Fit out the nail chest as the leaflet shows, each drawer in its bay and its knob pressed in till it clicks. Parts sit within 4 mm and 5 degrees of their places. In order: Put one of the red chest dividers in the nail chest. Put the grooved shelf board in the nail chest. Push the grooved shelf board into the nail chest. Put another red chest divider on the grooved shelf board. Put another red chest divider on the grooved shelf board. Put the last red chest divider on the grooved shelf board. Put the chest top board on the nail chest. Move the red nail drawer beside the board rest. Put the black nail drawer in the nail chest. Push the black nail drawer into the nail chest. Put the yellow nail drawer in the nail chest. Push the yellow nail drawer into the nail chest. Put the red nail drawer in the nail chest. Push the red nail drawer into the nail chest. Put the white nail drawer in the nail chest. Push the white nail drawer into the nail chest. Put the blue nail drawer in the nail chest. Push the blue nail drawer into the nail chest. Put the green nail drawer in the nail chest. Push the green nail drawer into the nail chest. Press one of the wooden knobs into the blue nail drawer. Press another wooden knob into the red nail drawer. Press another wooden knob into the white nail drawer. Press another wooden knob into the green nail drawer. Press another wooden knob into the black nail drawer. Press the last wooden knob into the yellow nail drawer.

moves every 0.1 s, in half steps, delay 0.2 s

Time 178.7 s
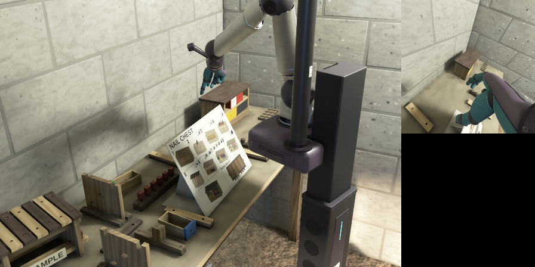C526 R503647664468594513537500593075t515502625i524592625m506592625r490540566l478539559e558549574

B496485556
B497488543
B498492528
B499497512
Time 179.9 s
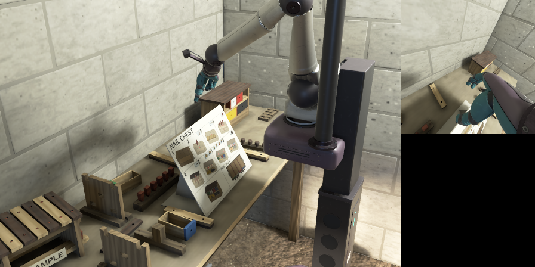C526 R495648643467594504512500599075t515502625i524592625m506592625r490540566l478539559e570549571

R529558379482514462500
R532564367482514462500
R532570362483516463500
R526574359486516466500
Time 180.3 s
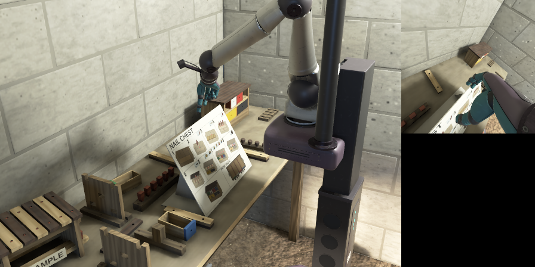C526 R498655628482598498518505598075t515502625i524592625m506592625r490540566l478539559e568551568

R518578359489516469500
R506580359492514474500
R497582357496514482500
R494584357500516489500
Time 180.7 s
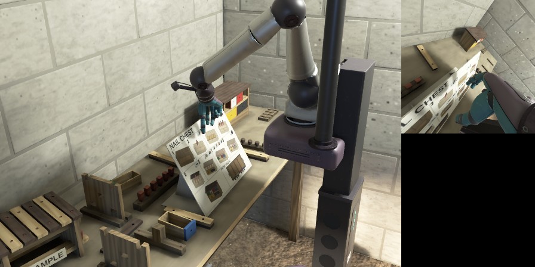C526 R502666606501600491529508595075t515502625i524592625m506592625r490540566l478539559e561557559

R491586357504516496500
R489586359507516504500
R482588360511516511500
R475588364514516517500
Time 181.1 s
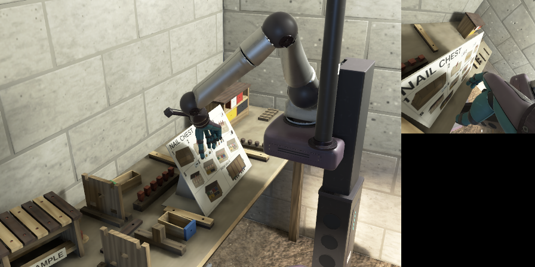C526 R501680582508599490537506593075t515502625i524592625m506592625r490540566l478539559e554568547

R460590371517516523500
R448590377518516527500
R443586388518514530500
R445578399517514528500
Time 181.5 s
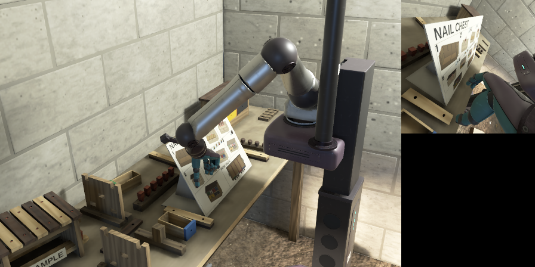C526 R497694561500600498545502589075t515502625i524592625m506592625r490540566l478539559e553583533

R454564419514512526500
R465548439511508520500
R479530465507504513500
hold
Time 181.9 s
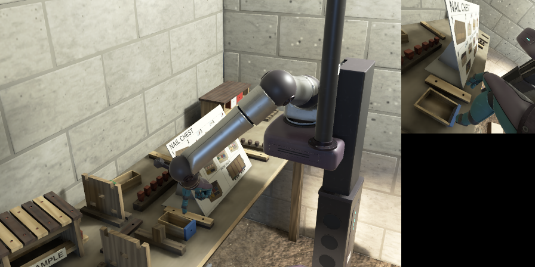C526 R487707544485598509552500585075t515502625i524592625m506592625r490540566l478539559e551602524

hold
hold
hold
hold
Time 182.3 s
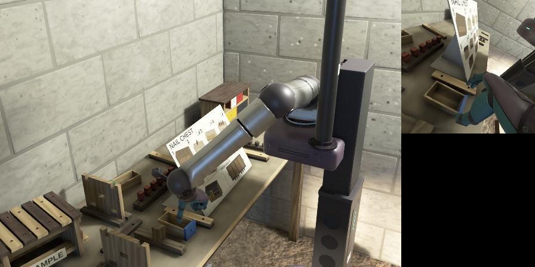C526 R484711539480597513554500584075t515502625i524592625m506592625r490540566l478539559e550608522

hold
R500498500
hold
R499498501
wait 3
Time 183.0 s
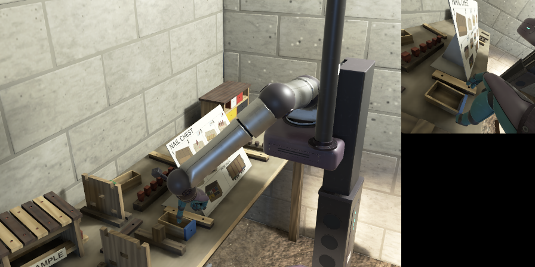C526 R484711539480597513554500584075t515502625i524592625m506592625r490540566l478539559e550608522

hold
R499518504500502500500
R496536507
R494554508500502503500
R494558508500502503500
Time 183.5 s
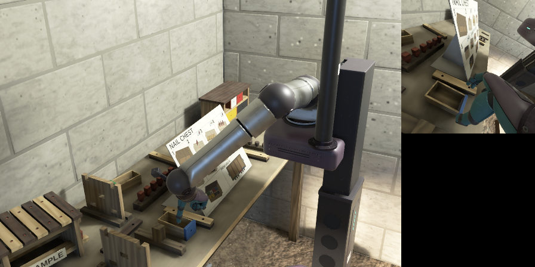C526 R483711539480597513554500584075t515502625i524592625m506592625r490540566l478539559e550609522

R497556506
R500548506
R500532503
hold
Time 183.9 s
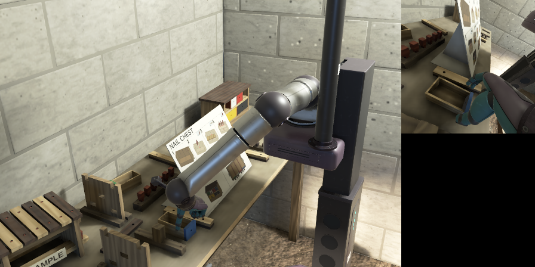C526 R482720540479597513555500583075t515502625i524592625m506592625r490540566l478539559e547615522

hold
Rt500503500i500495500m500495500
R501500501
Rt500503500i500496500m500495500
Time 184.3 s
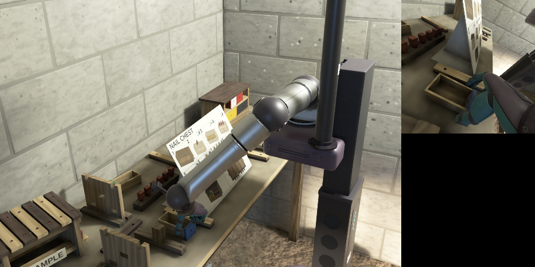C526 R482725541479597513555500583075t515502625i524592625m506592625r490540566l478539559e546618522

Rt500503500i500495500m500495500
Rt500503500m500495500
Rt500503500i500495500m500495500
Rt500503500i500495500m500495500
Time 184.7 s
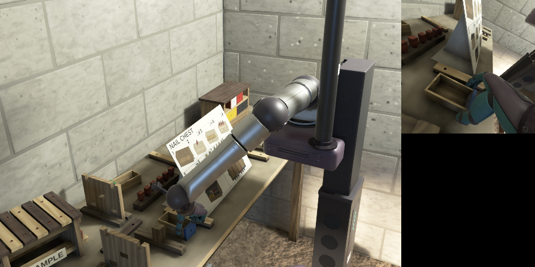C526 R482725541479597513555500583066t515505625i524586625m506586625r490540566l478539559e546618522

Rt500503500i500495500m500495500
Rt500503500i500495500m500495500
Rt500499500i500495500m501500500
Rt500502500i500499500m500499500
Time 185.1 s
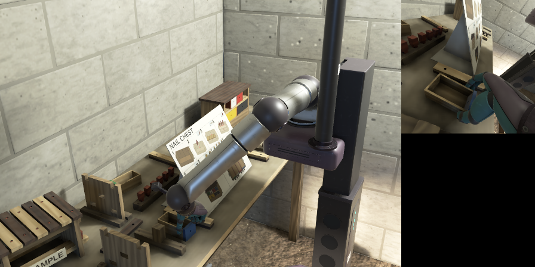C526 R482725541479597513555500583056t515508625i524580626m506580625r490540566l478539559e546619522

Rt500508499i500498499m500497499r500500499l501500499
Rt500513499i500497499m500495498r500500497l501500497
Ri500495500m500495499
Rt501512500i499493500m500493499r500500497l501500497
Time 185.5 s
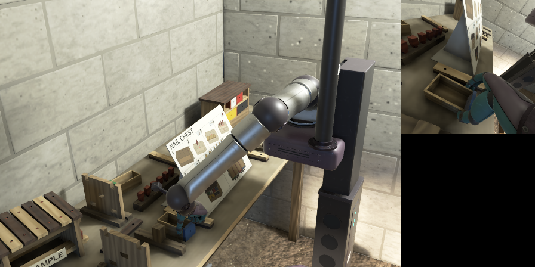C526 R482725541479597513555500583054t515509624i524579625m506578625r490540565l479539558e546618522

Rt501512499r500500497
Rl500500498
Rt501513499r500500497l500500498
hold
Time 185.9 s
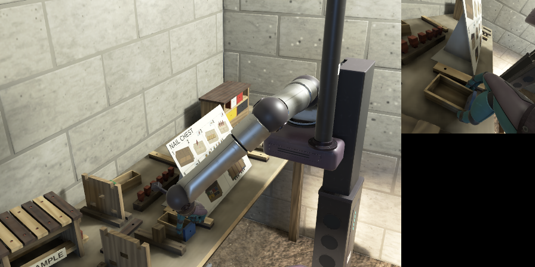C526 R482725541479597513555500583053t515509624i523578626m507578625r490540561l479540555e546619522

Rr500501497l500501498
hold
R501484501
R501458501r499501499l500501499
R500420503
R497384506
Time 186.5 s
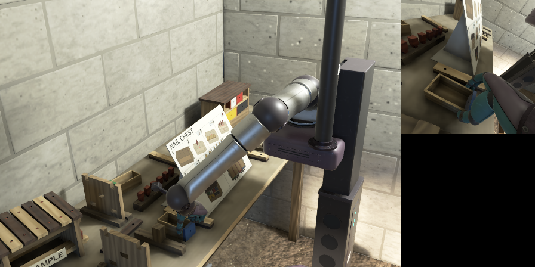C526 R482725541479597513555500583053t515509624i523578626m507578625r490541558l479541552e546618522

R491358508499500499500r500501499
R487340510e523408520
R483332514500500497500
R482328515500500497500
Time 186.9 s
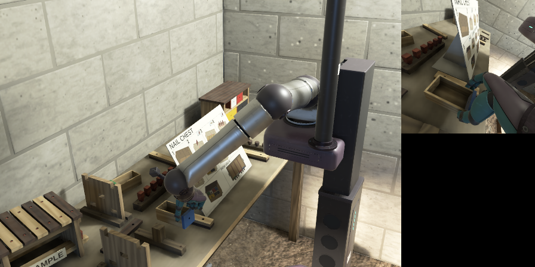C526 R481712541479597513555501584053t515509624i523578626m507578625r490542557l478541551e549607523

R480328517
R480328517499500499500
R486336534499500499500
R497352562
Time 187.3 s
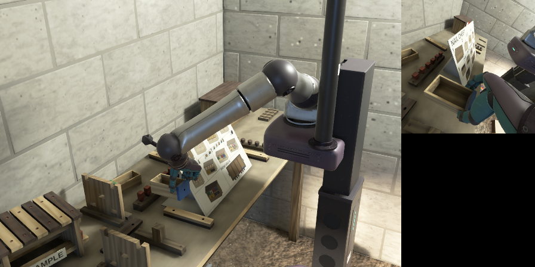C526 R478682543481597512555500584053t515509624i523578626m507578625r490542556l478541551e552592528

R512380598500500497500
R526414632
R537440652
R542456661
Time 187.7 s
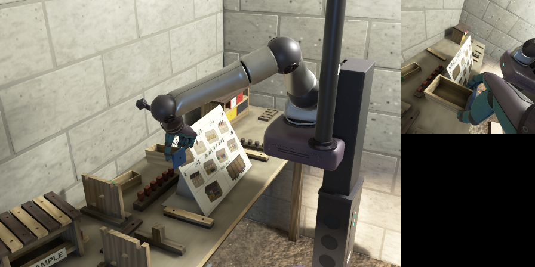C526 R477657551481598511555501584053t515509624i523578626m507578625r490542556l478541551e556578536

R544462664
R546466666e529444555
R551474666501498501500e528448554
R557488663e528454554
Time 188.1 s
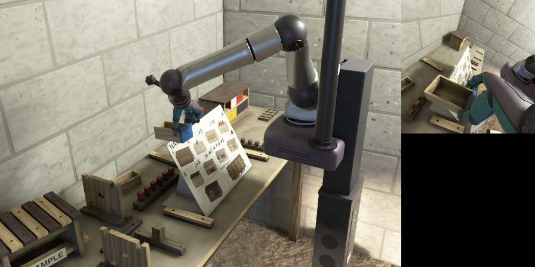C526 R483649576482598511555500584053t515509624i523578626m507578625r490542556l478541551e561566545

R564500662503498503500
R571510660504500504500
R573514659504500504500
R574516657504500504500
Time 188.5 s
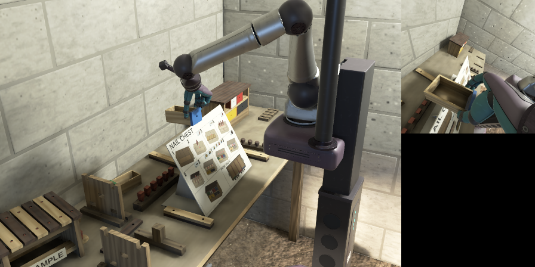C526 R491646602481598511554501584053t515509624i523578626m507578625r490542556l478541551e566558554

R574516657504500504500
R574516657503500506500
R576516659503500506500
R574516660503500506500
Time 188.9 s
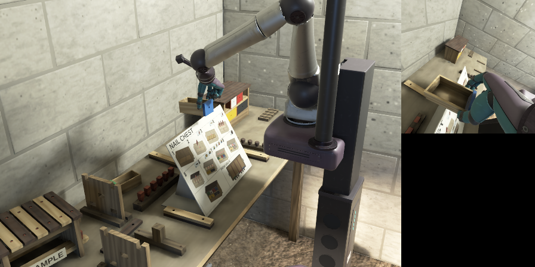C526 R503648627479597513554500584053t515509624i523578626m507578625r490542556l478541551e569553563

R574516660506500506500
R574516660506500506500
R576520656506500506500
R581526653506500506500
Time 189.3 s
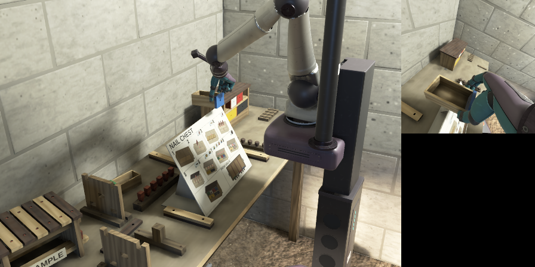C526 R514651653477596513553501585053t515509624i523578626m507578625r490542556l478541551e566551571

R587536648506500506500
R591546641506500506500
R593552633506500506500
R594556629506500506500
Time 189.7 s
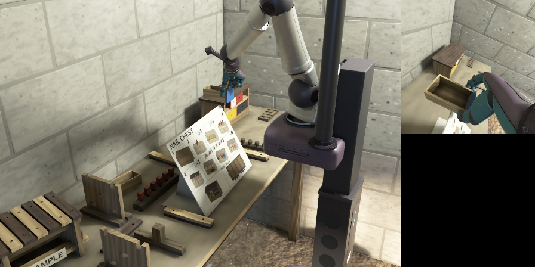C526 R527655677474595515553501585053t515509624i523578626m507578625r490542556l478541551e556551582

R594556629504500507500
R595558631504500507500
R595558631506500509500
R597560632e512540668
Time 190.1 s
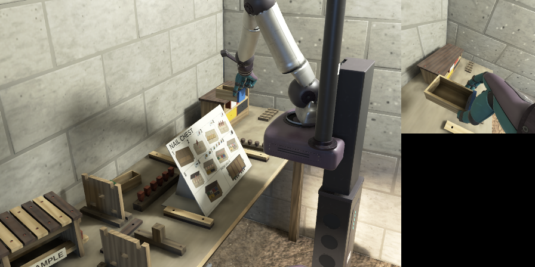C526 R541664697472594517553500585053t515509624i523578626m507578625r490542556l478541551e547554602

R597560632506500509500
R598562633504500507500
R598562633506500509500
R598562633504500507500e571566646
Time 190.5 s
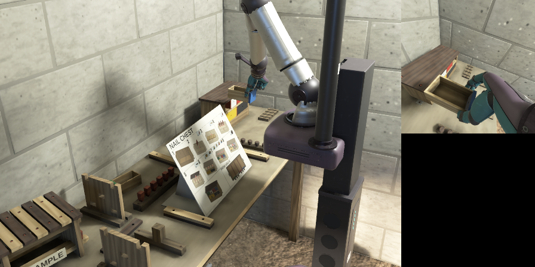C526 R556674718468593519552500585053t515509624i523578626m507578625r490542556l478541551e548559628

R594564635504500507500
R581568639504500507500
R569570640
R556570636
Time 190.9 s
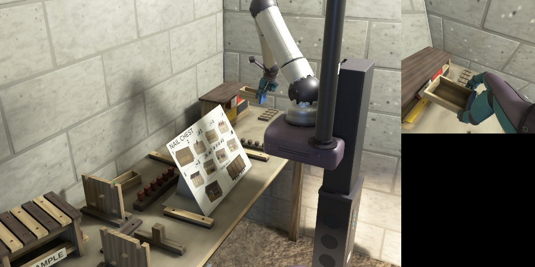C526 R569682737465592521552500586053t515509624i523578626m507578625r490542556l478541551e559568652

R545564625503502503500
R533552602503502503500
R525536577
R514520545
